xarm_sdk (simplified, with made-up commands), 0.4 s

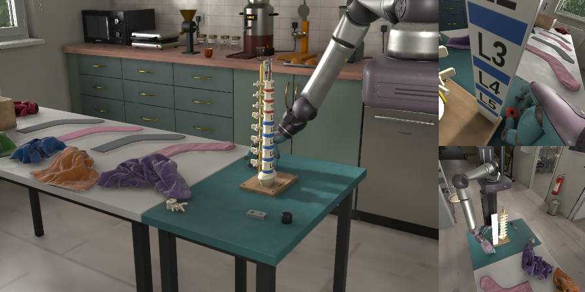R 511 -201 -3, -4 36 -93, 99 12 0, 11, tips 18 28 107, 18 64 108, 6 44 67, -10 40 60, -21 40 54. Base. Camera -64 1127 561, 45 -83 -32, -88 -47 -1
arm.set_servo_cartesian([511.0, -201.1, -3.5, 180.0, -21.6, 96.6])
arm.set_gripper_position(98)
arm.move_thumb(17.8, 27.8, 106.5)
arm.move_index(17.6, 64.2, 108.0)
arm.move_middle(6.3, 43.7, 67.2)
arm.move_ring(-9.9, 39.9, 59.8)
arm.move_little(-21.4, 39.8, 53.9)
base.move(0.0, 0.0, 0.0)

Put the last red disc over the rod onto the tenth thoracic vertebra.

arm.set_servo_cartesian([510.1, -201.7, 9.9, 180.0, -21.6, 96.6])
arm.set_gripper_position(0)
arm.move_thumb(17.7, 30.0, 105.6)
arm.move_index(18.7, 57.7, 105.4)
arm.move_middle(6.3, 44.7, 62.9)
arm.move_ring(-9.9, 40.9, 56.8)
arm.move_little(-21.5, 41.2, 50.9)
